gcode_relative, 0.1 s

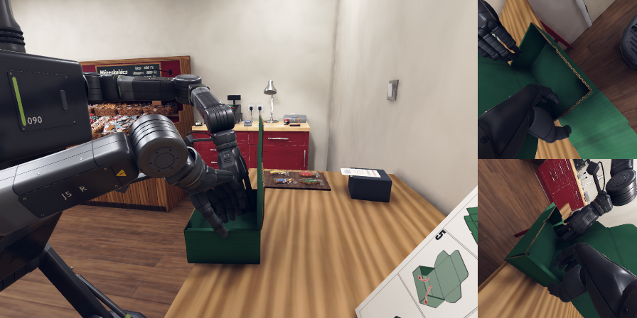R 566 -109 942, 42 7 -91, -8 100 3, 36, tips 13 21 124, 21 72 125, 4 73 125, -13 73 122, -28 73 109. L 545 111 908, 20 44 -88, -22 89 40, 66, tips 20 -15 125, 21 -83 125, 2 -110 123, -12 -106 122, -28 -90 109. Base. Camera 691 -535 1189, -20 95 -25, 98 20 -2

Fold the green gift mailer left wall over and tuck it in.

T1 G91 G1 X-3.5 Y15.4 Z0.8 A-0.7 B2.0 C-0.6 S67.0
T1 M100 (thumb) 1.0 -5.4 -0.6
T1 M100 (index) -0.1 6.4 -0.4
T1 M100 (middle) 0.0 5.7 -0.5
T1 M100 (ring) 0.0 6.8 0.5
T1 M100 (little) 0.4 4.7 -1.1
T2 G91 G1 X-0.4 Y0.5 Z11.2 A-3.2 B0.2 C2.4 S95.8
T2 M100 (thumb) -0.2 6.4 -1.5
T2 M100 (index) 0.0 -6.0 -0.9
T2 M100 (little) -0.4 -4.3 -2.9
